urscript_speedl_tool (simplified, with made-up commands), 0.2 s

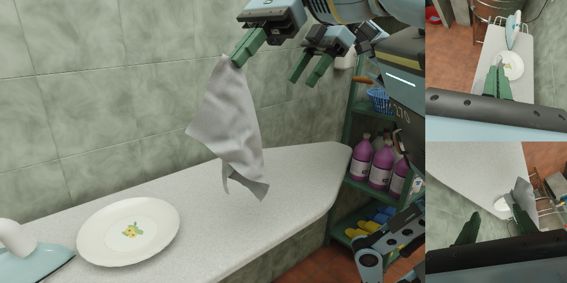R 204 121 627, -54 82 -20, 29 -5 -96, 60. L 40 53 472, -63 64 -44, -57 0 82, 2. Camera 1287, -1 40 92, 100 3 0

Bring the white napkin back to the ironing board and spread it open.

right: speedl(in_tool([-0.020, 0.125, 0.025, -0.13, -0.48, -0.40]), a=5)
right: rq_move(116)
left: speedl(in_tool([0.000, 0.000, 0.000, 0.00, 0.00, 0.00]), a=5)
left: rq_move(252)
